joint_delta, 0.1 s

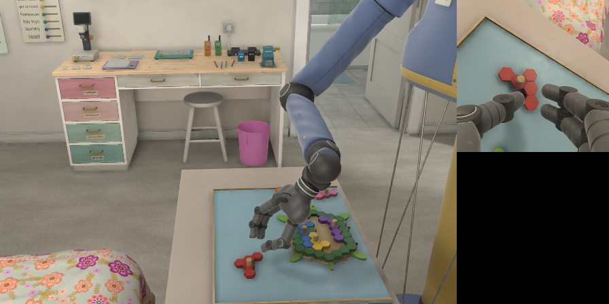R joints 31 25 -75 108 16 -96 138, 663 -17 87, 52 -22 -83, 6 -95 29, 22, tips 0 -23 177, 15 21 178, -15 22 178. Torso joints 869. Camera 1095 913 833, -31 -85 -43, -94 35 -1

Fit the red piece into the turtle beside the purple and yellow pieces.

R525451502425507459556501t500499500i500500500m500500500
